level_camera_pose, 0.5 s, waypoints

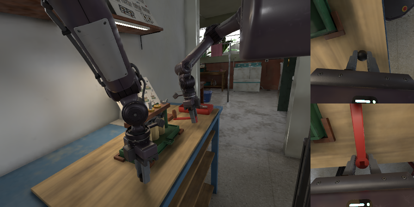R 190 319 778, 15 98 -9, 52 0 85, 29. L -63 327 387, 0 100 0, 61 0 -79, 22. Base. Camera 376, -2 26 97, 100 8 0
R547580445515598491552500585029 L484582347500600500561500421022 B500500500

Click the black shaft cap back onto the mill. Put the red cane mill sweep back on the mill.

R541539438509599494553501585000 L481548349500600500562500422000
